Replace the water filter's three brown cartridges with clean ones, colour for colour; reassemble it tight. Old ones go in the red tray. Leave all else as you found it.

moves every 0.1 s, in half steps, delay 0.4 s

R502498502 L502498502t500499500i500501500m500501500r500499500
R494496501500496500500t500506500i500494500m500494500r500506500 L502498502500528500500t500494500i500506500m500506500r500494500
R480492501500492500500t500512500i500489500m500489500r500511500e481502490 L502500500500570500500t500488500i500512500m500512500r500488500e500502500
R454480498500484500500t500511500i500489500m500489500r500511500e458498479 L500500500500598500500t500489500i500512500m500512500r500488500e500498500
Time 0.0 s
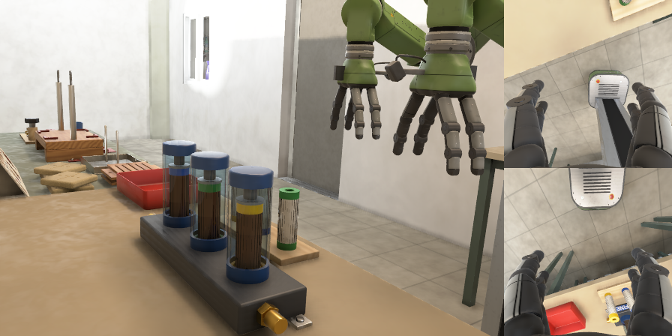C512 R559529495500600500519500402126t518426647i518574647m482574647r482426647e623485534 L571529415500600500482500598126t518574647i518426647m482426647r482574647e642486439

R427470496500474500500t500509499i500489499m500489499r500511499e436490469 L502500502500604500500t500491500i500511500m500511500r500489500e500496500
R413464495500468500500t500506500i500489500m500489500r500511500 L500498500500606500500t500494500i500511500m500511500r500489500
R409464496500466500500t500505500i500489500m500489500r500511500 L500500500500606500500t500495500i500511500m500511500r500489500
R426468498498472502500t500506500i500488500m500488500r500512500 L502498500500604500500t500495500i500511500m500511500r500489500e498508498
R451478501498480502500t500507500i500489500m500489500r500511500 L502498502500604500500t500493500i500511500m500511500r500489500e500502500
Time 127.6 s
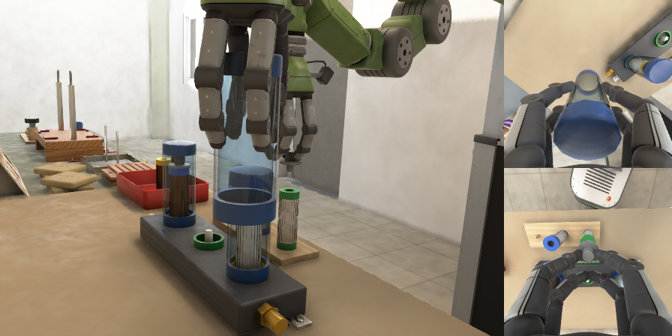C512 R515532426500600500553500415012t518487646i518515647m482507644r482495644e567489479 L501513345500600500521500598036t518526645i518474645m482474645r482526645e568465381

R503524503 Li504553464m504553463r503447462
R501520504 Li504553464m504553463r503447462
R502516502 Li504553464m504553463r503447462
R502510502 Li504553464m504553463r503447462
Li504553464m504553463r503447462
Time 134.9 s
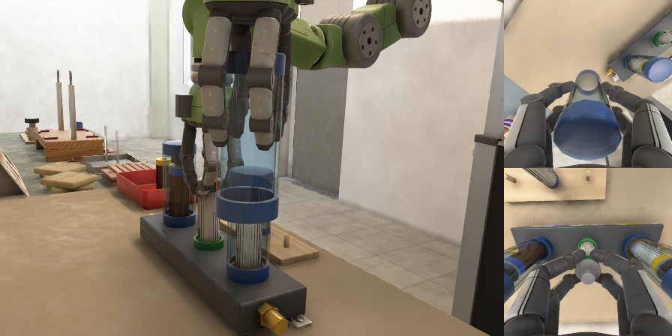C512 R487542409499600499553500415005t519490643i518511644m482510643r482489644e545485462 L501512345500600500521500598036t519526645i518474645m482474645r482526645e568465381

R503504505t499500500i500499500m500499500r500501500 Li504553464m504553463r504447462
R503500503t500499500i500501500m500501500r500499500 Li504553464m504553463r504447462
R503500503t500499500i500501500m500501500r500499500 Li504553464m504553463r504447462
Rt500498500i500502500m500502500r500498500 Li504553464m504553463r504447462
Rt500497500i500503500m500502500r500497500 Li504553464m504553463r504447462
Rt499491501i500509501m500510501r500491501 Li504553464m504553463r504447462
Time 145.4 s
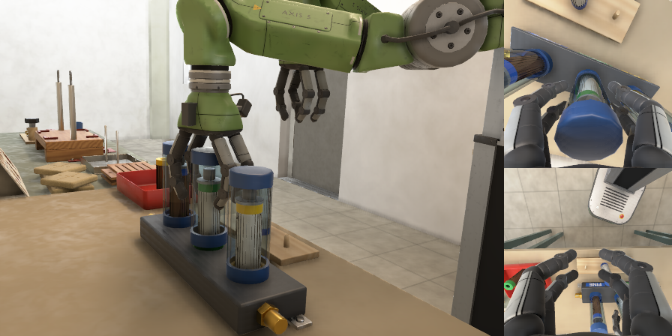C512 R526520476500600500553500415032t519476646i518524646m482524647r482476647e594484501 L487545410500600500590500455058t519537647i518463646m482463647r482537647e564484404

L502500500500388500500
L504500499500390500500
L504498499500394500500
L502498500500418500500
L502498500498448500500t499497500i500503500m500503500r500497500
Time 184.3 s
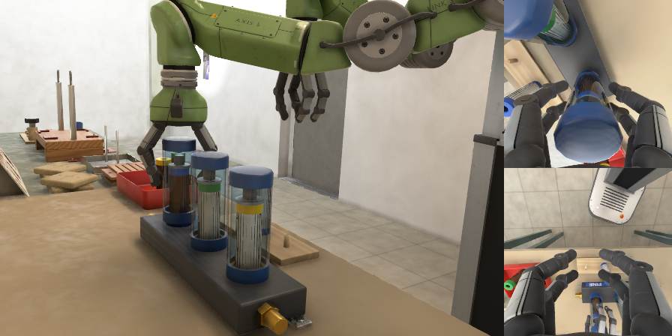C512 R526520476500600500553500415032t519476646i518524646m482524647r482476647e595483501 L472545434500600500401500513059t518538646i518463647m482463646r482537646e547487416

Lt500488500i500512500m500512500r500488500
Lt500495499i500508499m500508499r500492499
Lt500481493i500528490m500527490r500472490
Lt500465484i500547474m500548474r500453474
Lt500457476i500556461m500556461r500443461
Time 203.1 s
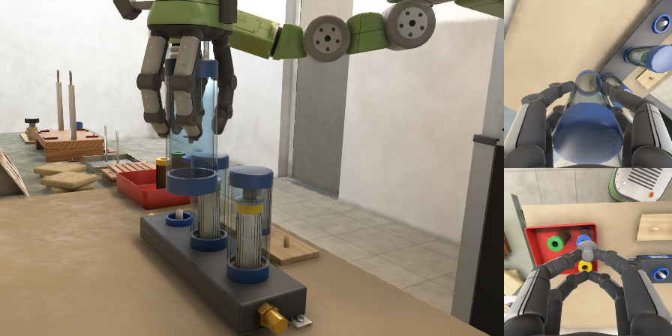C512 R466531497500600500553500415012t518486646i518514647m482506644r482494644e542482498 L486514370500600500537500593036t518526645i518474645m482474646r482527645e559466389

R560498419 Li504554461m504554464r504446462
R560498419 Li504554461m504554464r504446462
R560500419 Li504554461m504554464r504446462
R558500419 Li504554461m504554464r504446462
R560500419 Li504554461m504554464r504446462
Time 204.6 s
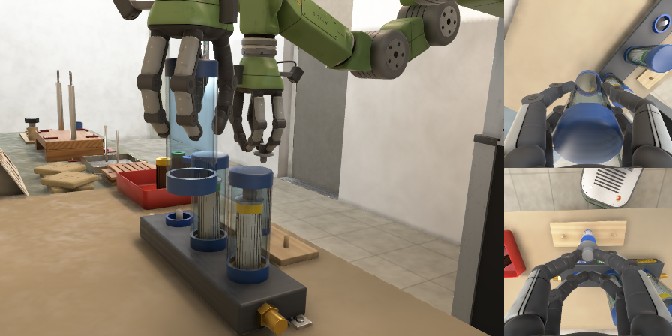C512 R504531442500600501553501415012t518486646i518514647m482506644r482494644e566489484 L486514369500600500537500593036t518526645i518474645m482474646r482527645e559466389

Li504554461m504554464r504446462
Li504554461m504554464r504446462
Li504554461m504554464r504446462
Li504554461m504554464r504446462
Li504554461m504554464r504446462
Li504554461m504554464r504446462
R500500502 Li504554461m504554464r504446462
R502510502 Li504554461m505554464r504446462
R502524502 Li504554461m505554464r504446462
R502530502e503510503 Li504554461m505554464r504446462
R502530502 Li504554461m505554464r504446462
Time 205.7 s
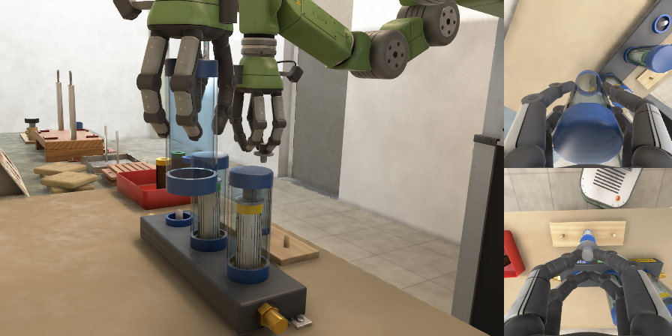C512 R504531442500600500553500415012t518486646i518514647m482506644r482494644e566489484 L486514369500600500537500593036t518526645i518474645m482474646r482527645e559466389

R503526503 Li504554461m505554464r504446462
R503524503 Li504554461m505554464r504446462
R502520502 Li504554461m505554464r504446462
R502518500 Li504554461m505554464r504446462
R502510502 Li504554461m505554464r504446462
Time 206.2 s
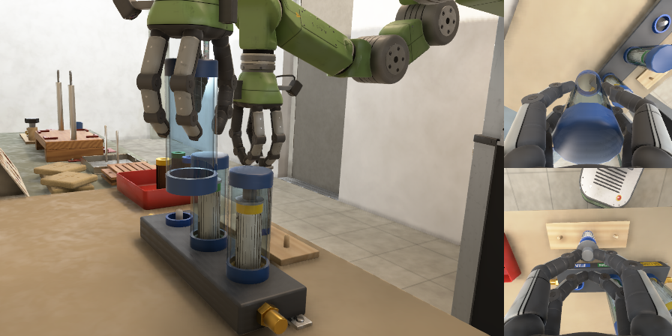C512 R504539443500600500553500415012t518486646i518514647m482506644r482494644e567493485 L486514369500600500537500593036t518526645i518474645m482474646r482527645e559466389

Li504554461m505554464r504446462
R502500502i499482493 Li504554461m505554464r505446462
Li504554461m505554464r505446462
Rt500510496i499486494m500493497r500507497 Li504554461m505554464r505446462
R502498502t500504499i500494498m500497499r500503499 Li504554461m505554464r505446462
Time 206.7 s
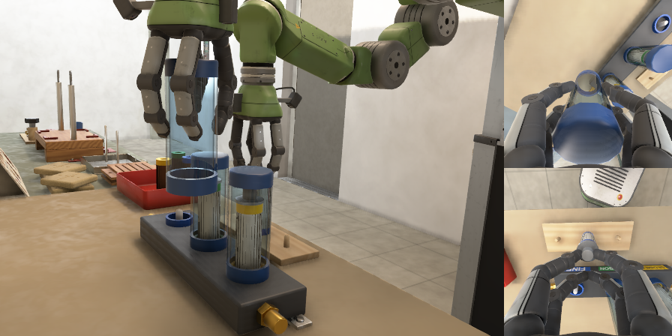C512 R504543443500600500553500415012t519486646i518514647m482506644r482494644e567494485 L486514369500600500537500593036t518526645i518474645m482474646r482527645e559466389

Rt500499500i500501500m500501500r500499500 Li504554461m505554464r505446462
Rt500499500i500501500m500501500r500499500 Li504554461m505554464r505446462
Rt500498500i500502500m500502500r500498500 Li504554461m505554464r505446462
Rt500498500i500502500m500502500r500498500 Li504554461m505554464r505446462
Rt500495499i500505499m500507500r500493500 Li504554460m505554463r505446462
Rt500492500i500508500m500513502r500487502 Li505554460m505554463r505446462
R502498502t500494500m500513502r500487502 Li505554461m505553464r505446462
R510500506i500504500m500510502r500490502 Li505554461m505553464r505446462
R517502511 Li505554461m505553464r505446462
R519510512 Li505554461m505553464r505446462
R517518513 Li505554461m505553464r505446462
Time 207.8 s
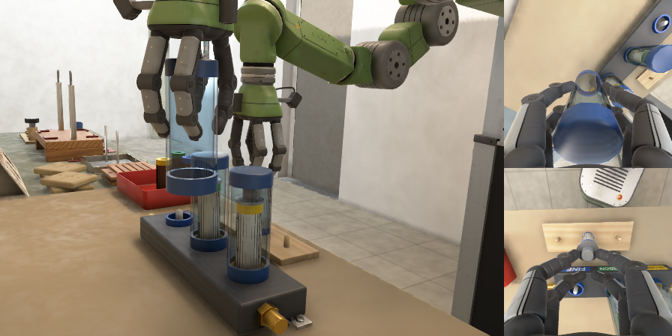C512 R504543443500600500553500415028t518478647i518522647m482516645r482484645e567494485 L486514369500600500537500593036t518526645i518474645m482474646r482527645e559466389

R512524508m500501500r500499500 Li505554461m505553464r505446462
R505522503t500503500i500498500m500498500r500502500 Li505554461m505553464r505446462
R502514502t500508500i500492500m500493500r500507500 Li505554461m505553464r505446462
R502508502t500507500i500494500m500494500r500506500 Li505554461m505553464r505446462
Rt500506498i500490497m500491497r500509497 Li505554461m505553464r505446462
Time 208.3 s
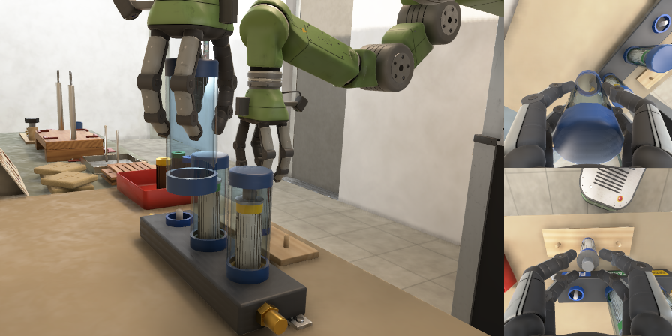C512 R508546445500600500553500415032t518476647i518524647m482523646r482477646e571497488 L486514369500600500537500593036t518526645i518474645m482474646r482527645e559466389

Rt500502500i500498500m500499500r500501500 Li505554461m505553464r505446462
Rt500504501i500496501m500497501r500503501 Li505554461m505553464r505446462
Rt500503501i500498501 Li505554461m505553464r505446462
Rt500503500i500496500m500497501r500504501 Li505554461m505553464r505446462
Rt500506497i500491496m500492496r500508496 Li505554461m505553464r505446462
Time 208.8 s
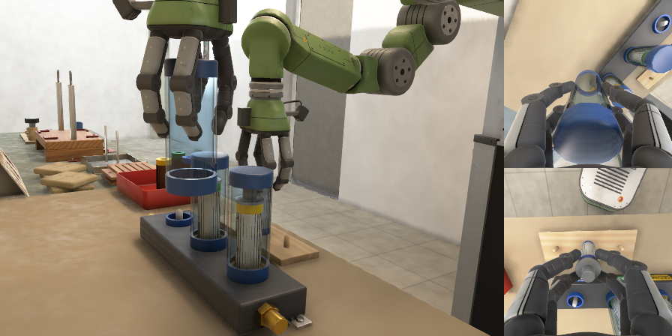C512 R508549445500600500553500415015t518484646i518516645m482515645r482485645e571498488 L486514369500600500537500593036t518526645i518474645m482474646r482527645e559466389

Rt500515493i500480490m500480490r500520490 Li505554461m505553464r505446462
Rt500520490i500473485m500473485r500526485 Li505554461m505553464r505446462
R502496502t500520489i500471484m500472485r500528485 Li505554461m505553464r505446462
R502486502i500471484m500473485r500527485 Li505554461m505553464r505446462
R502472502t499519490 Li505554461m505553464r505446462
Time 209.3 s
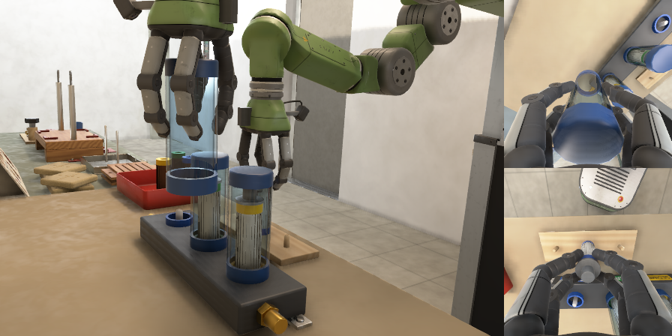C512 R508549445500600500553500415009t519488646i518513646m482513646r482487646e571498488 L486514369500600500537500593036t518526645i518474645m482474646r482527645e559466389

R502456500r500528484 Li505554461m505553464r505446462
R500444500t498518490 Li505554461m505553464r505446462
R498432498 Li505554460m505553463r505446461
R491428498 Li505554460m505553463r505446461
R472444492 Li505554461m505553464r505446462
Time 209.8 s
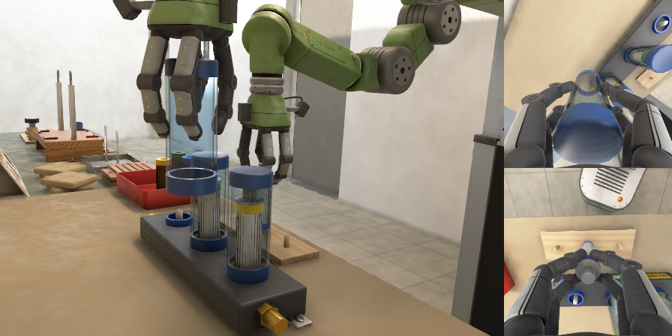C512 R508545445500600500553500415003t520491645i518510645m482510645r482489645e571496488 L486514369500600500537500593036t518526645i518474645m482474646r482527645e559466389

R447464485 Li505554461m505553464r505446462
R425484478 Li505554461m505553464r505446462
R410494475 Li505554461m505553464r505446462
R404498473 Li505554461m505553464r505446462
R406498472 Li505554460m505553463r505446461
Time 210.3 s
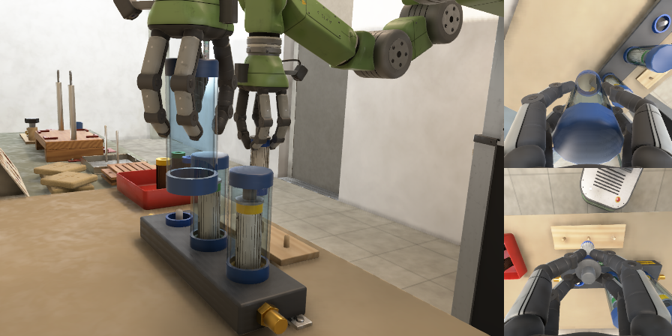C512 R504529444500600500553500415003t520491645i518511645m482510645r482489645e564487484 L486514369500600500537500593036t518526645i518474645m482474645r482527645e559466389

R421504479 Li505554460m505553463r505446461
R444512486 Li505554461m505553464r505446462
R469522491 Li505554461m505553464r505446462
R489526496 Li505554460m505553463r505446461
R498518500 Li505554460m505553463r505446461
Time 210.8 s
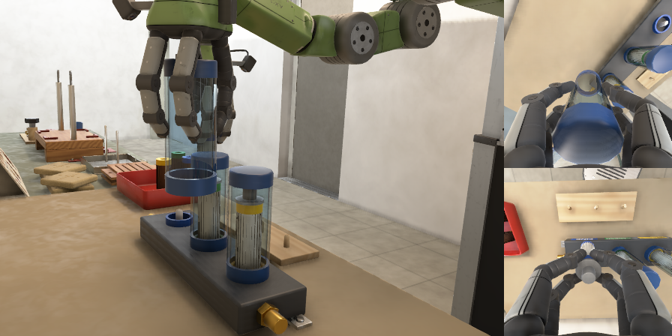C512 R479528436501600501553500415003t520491645i518511645m482510645r482489645e542481473 L485515369500600500537500593036t518526645i518474645m482474645r482527645e559466389

R500506502 Li505554460m505553463r505446461
Li505554461m505553464r505446462
Li505554461m505553464r505446462
Li505554460m505553463r505446461
R504506501i501472484m501473485r501528485 Li505554460m505553463r505446461
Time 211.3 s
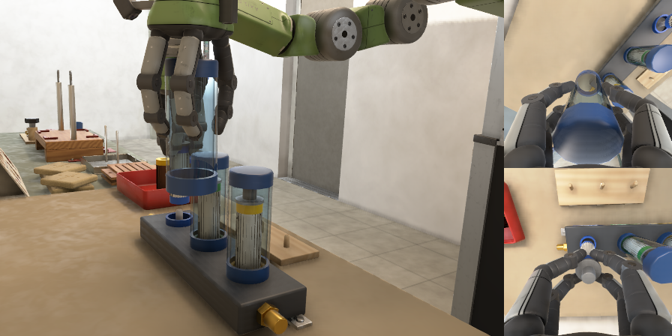C512 R472533434500600500553500415003t520491645i518511645m482510645r482489645e539482472 L486514369500600500537500593036t518526645i518474645m482474645r482527645e559466389

R506516501 Li505554460m505553463r505446461
R506522501i501472484m501473485r501528485 Li505554460m505553463r505446461
R503524503i501472483m501473484r501528484 Li505554460m505553463r505446461
R503526503i501472483m501473484r501528484 Li505554460m505553463r505446461
R503528505i501472484m501473485r501528485 Li505554460m505553463r505446461
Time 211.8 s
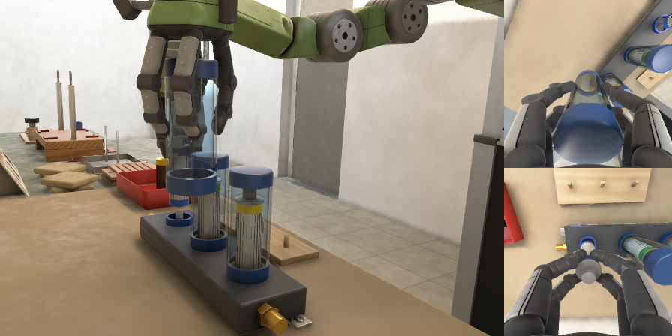C512 R472535434500600500553500415003t520491645i518511645m482511645r482489645e539483472 L486514369500600500537500593036t518526645i518474645m482474645r482527645e559466389

R506536507i501472484m501473484r501528484 Li505554460m505553463r505446461
R506540507t498517491i501472484m501473485r501528484 Li505554460m505553463r505446461
R506540507i501472484m501473485r501528484 Li505554460m505553463r505446461
R505536505i501472484m501473485r501528484 Li505554460m505553463r505446461
R508532506t499518490 Li505554460m505553463r505446461
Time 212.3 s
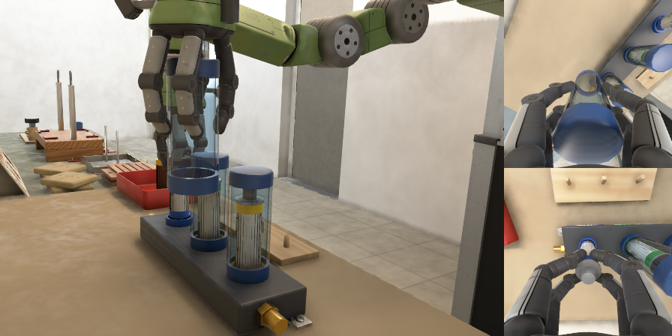C512 R472540434499600500553500415003t520491645i518511645m482510644r482489645e540485472 L486514369500600500537500593036t518526645i518474645m482474645r482527645e559466389

Li505554460m506553463r505446461
R508532506 Li505554460m506553463r505446461
Li505554460m506553463r505446461
Li505554460m506553463r505446461
R508524506 Li505554460m506553463r505446461
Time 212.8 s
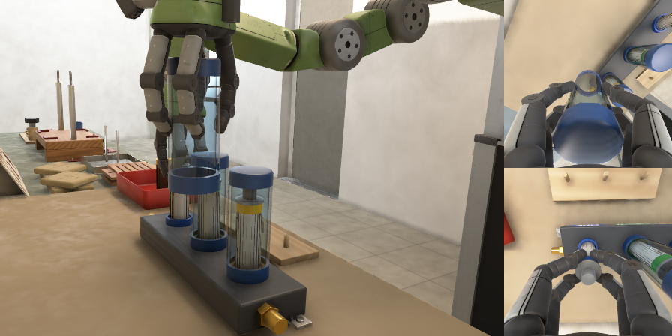C512 R472543434498600499553500415003t520492644i518510644m482510644r482489645e540487472 L486514370500600500537500593036t518526645i518474645m482474645r482527645e559466389

R505516505t499514493i500477488m500478489r500523488 Li505554460m506553463r505446461
R503508505t499506497i500491496m500491496r500509496 Li505554460m506553463r505446461
R503500503t500499500i500501500m500501500r500499500 Li505554460m506553463r505446461
R503498503t500499500 Li505554460m506553463r505446461
Rt500498500i500501500m500501500r500498500 Li505554460m506553463r505446461
Rt500498500i500501500m500501500r500498500 Li505554460m506553463r505446461
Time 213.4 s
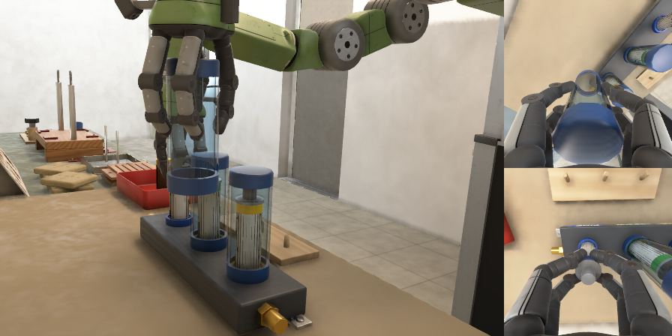C512 R472543434499600499553500415003t520492644i518511645m482510644r482489645e539486472 L486514369500600500537500593036t518526645i518474645m482474645r482527645e559466389

Rt499494500i500505500m500505500r500495500 Li505554460m506553463r505446461
Rt498488501i500511501m500511501r500489501 Li505554460m506553463r505446461
R503498503t498488501i500513501m500513501r500488501 Li505554460m506553463r505446461
R502484502t499493501i500508501m500510501r500493501e498486498 Li505554460m506553463r505446461e496502499
R502464502t500497501i500503501m500503501r500498501 L502496502i505554460m506553463r505446461
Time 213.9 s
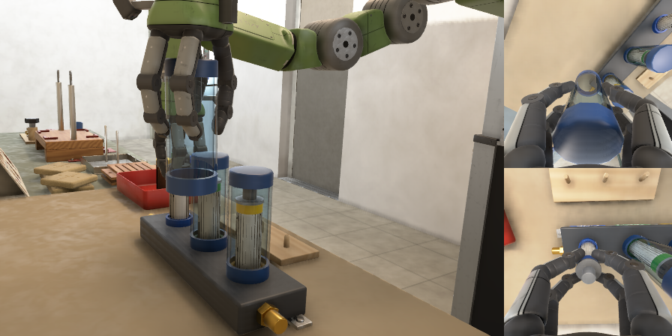C512 R472542434500600500553500415011t520487645i518514645m482514645r482485645e540486472 L486514369500600500537500593036t518526645i518474645m482474645r482527645e559466389

R502440502 L503486503i505554460m506553463r506446461
R503422505t500496501i500503501m500503501r500496501 L502476508i505554460m506553463r506446461
R500430518t500490500i500509500m500509500r500491500 L497474525i505554460m506553463r506446461
R497456540t500485500i500514500m500514500r500485500 L494480544i505554460m506553463r506446461
R489476570t500483500i500517500m500517500r500482500 L489488570i505554460m506553463r506446461
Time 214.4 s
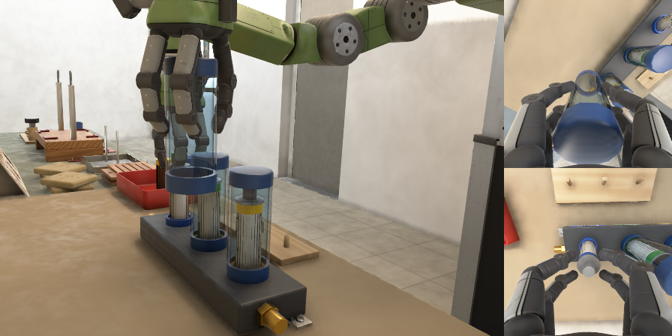C512 R472535434500600500553500415033t519476646i518525646m482525646r482476646e539483472 L486513369500600500537500593036t518526645i518474645m482474645r482527645e559465389

R486488593t500482500i500519500m500518500r500481500 L483494590i505554460m506553463r506446461
R483492606t500482500i500519500m500519500r500481500 L481498599i505554460m506553463r506446461
R484492610t500482500i500519500m500519500r500481500 L482498600i505554460m506553463r506446461
R484492610t500487500i500514500m500515500r500486500 L481498599i505554460m506553463r506446461
R485492608 L483498596i505554460m506553463r506446461e478500538
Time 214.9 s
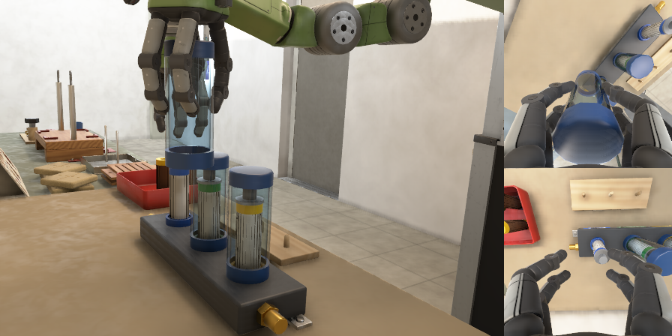C512 R470524448500600500553500415071t519456647i518543647m482543647r482457647e539479478 L483509383500600500537500593036t518526645i518474645m482474645r482527645e558462394

R485492606i500504499r500497499 L483498596i505554460m506553463r506446461e474508539
R483490606 L483498596i506554460m506553463r506446461e472502541
R483490606 L482496594i506554460m506553463r506446461
R486492602 L484498592i506554460m506553463r506446461
R491494578 L487506577i506554460m506553463r506446461
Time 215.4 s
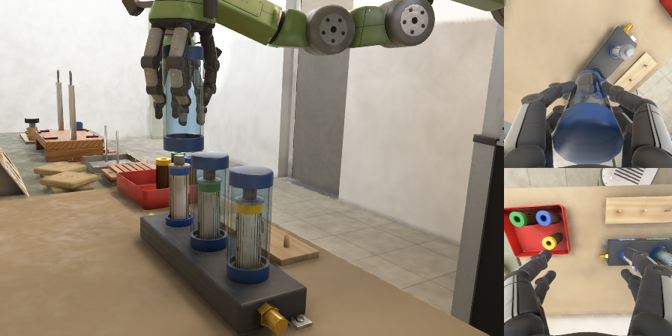C512 R465522478500600500553500415109t519438647i518562647m482563647r482438647e539478490 L477510411501600500537500593036t518526645i518474645m482474645r482527645e553461405

R495494548e490484519 L492514555i506554460m506553463r506446461e481512527
R499496521e498484509 L496522528i506554460m506553463r506446461e487524515
R503496503e498492502 L500524508i506554460m506553463r506446461e495522505
Re498498498 L504516499i506554460m506553463r506446461
Li506554460m506553463r506446461
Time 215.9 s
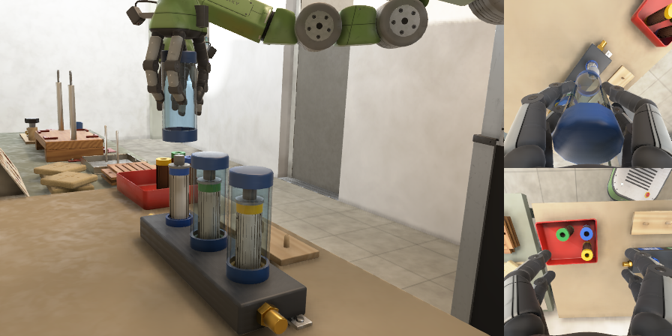C512 R461521502500600500553499415110t519437647i518563646m482563647r482437646e536475499 L472511433501600500537500593036t518526645i518474645m482474645r482527645e547459415

Li506554460m506553463r506446461
Li506554460m506553463r506446461
Li506554460m506553463r506446461
Li506554460m506553463r506446461
R503496495 L503498495i506554460m506553463r506446461
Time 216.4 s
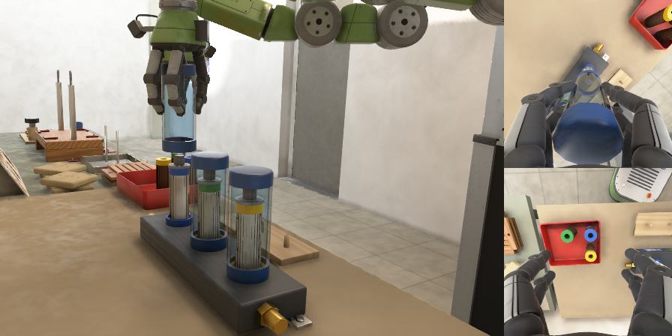C512 R461520502500600500553500415110t519437647i518563646m482563647r482437646e536474500 L472515435500600500537500593036t518526645i518474645m482474645r482527645e547462416

L505496493i506554460m506553463r506446461
Li506554460m506553463r506446461
R503498497 Li506554460m506553463r506446461
L504498499i506554460m506553463r506446461
Li506554460m506553463r506446461
